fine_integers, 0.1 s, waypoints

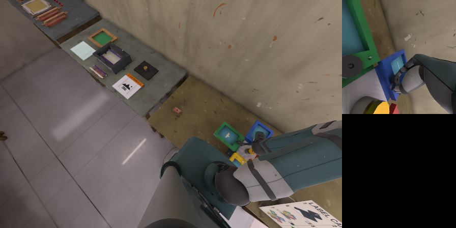R 445 -153 942, 10 -46 -88, 98 21 0, 13, tips 15 26 125, 15 66 126, 6 43 74. Base. Camera -18 210 1725, 27 24 -93, 66 -75 0
44516,-15301,94226,17142,21194,-4330,1343,1513,2607,12460,1527,6561,12571,595,4337,7394,0,0,0

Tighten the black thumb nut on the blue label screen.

44498,-15311,94212,17137,21209,-4313,0,1730,5250,11573,1841,4191,11626,595,4337,7094,-4,0,0
